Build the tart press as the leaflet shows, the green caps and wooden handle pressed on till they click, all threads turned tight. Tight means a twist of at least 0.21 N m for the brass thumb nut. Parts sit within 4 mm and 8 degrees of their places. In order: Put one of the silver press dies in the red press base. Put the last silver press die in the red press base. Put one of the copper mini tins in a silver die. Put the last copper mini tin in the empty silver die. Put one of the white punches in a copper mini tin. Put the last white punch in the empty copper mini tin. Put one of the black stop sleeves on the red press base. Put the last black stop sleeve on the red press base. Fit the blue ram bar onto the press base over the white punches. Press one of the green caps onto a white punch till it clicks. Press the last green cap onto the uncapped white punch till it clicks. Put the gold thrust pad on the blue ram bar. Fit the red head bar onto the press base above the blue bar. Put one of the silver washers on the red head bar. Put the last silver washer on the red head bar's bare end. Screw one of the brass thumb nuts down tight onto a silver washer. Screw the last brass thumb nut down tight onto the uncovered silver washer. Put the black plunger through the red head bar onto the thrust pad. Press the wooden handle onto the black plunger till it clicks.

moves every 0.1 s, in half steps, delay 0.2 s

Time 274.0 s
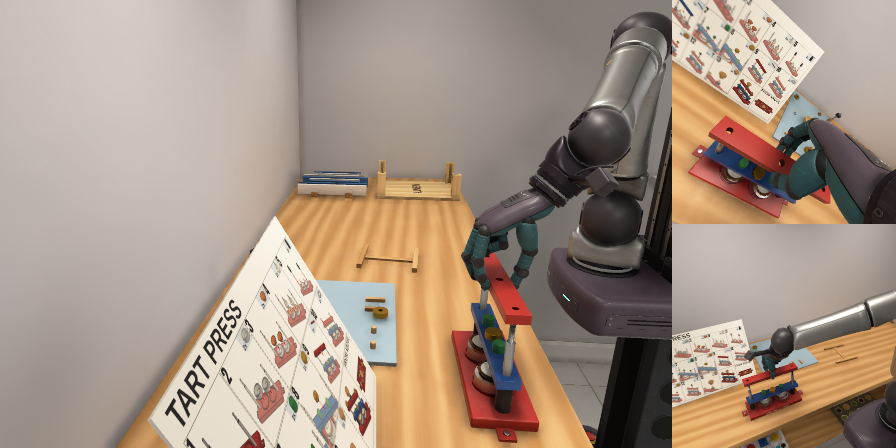C519 R563581422499600499401500510026t515525624i524566625m507566625r490543556l478542551e638497491

R501512502
R501514502
R501514502
R503514503t502528491i498487496m498486494
R503516503
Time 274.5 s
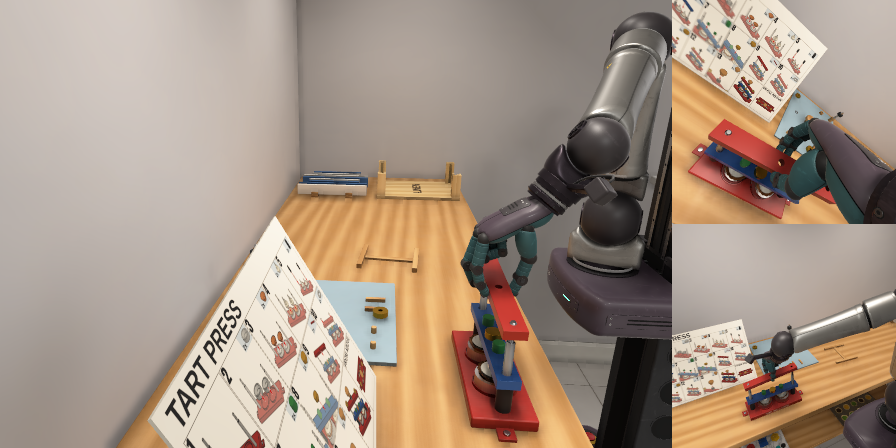C519 R563584422499600499400499510026t515525624i524566625m507566625r490543556l478542551e638498490

R502496504
hold
hold
hold
hold
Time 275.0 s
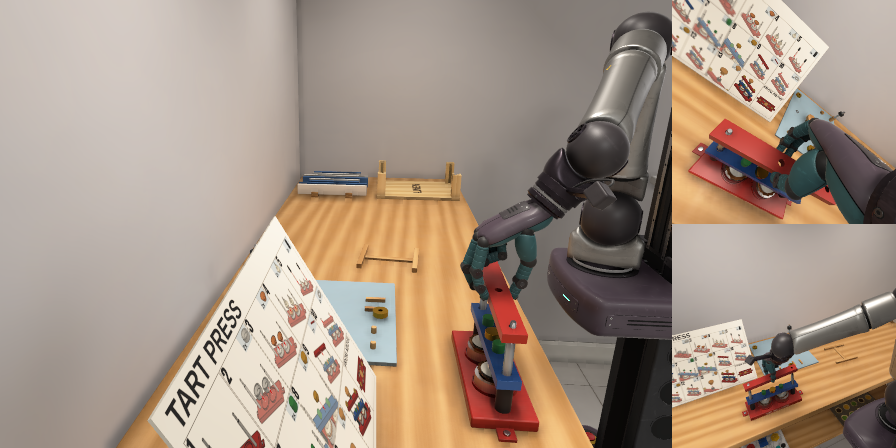C519 R563584422499600499400500510027t515524624i524566625m506566625r490543556l478542551e638498490

hold
R502484504t502527491i498488496m500487495
R502474504t502526492
R502474504
hold
R502486504498500501500
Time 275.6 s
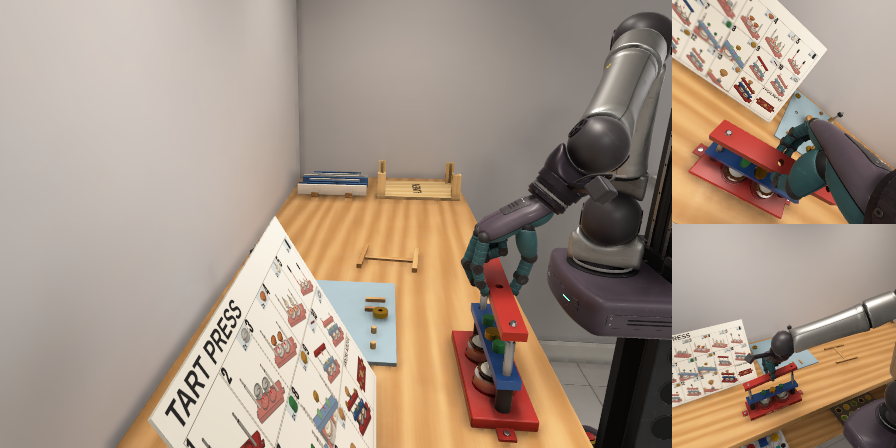C519 R563583422500600499400500510027t515524624i523566625m507566625r490543556l478542551e638498490

hold
Rt501525492i499489497m499488495
hold
R502498506492500501500t501527491i499488496m499487494
R503502507480500504500t501529491i499487496m499485494
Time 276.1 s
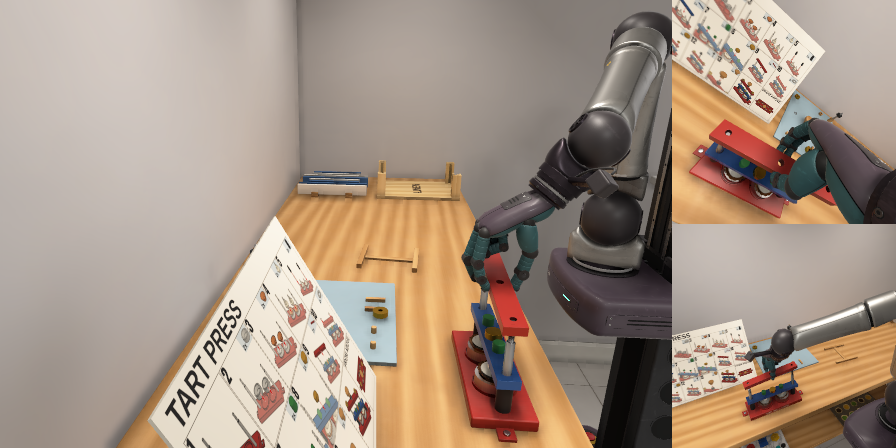C519 R563581422499600498400500510027t515525624i523566625m506566625r490543556l478542551e638497491

R506506509476500504500
R505510507482500503500t502530490i499486496
R504510505t501529490i498487496
R501512502t501527491m500486494
R501512502t501525492i498488496m500487495
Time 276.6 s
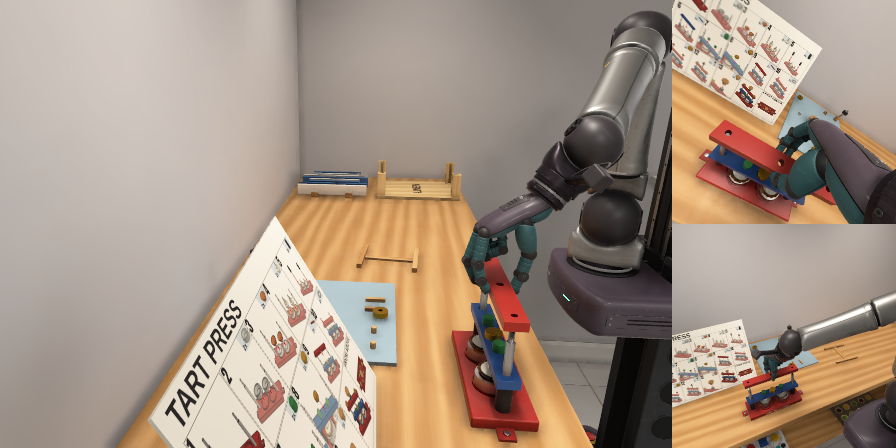C519 R563583422498599487401499510026t515525624i524566625m506566625r490543556l478542551e640497495

R501514502t501524492
R501514502i499489496m499488495
R501514502t501524493i499489497
R503512503t501527491i499488496m499487494
R503510503t502531489i499486496m499484494
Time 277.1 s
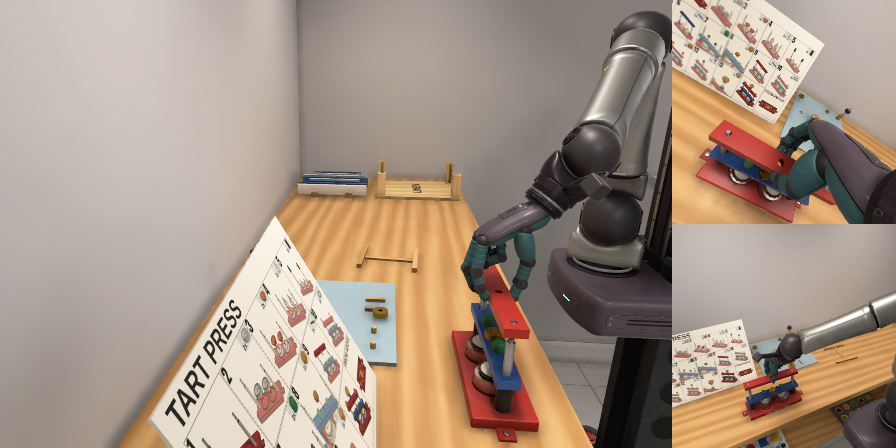C519 R563586422497599487400499510027t515524624i523566625m507566625r490543556l478542551e640497493

R503508503
hold
Rm499484493
Rt501529490m499485493
Rt501527491i498487496m499485494
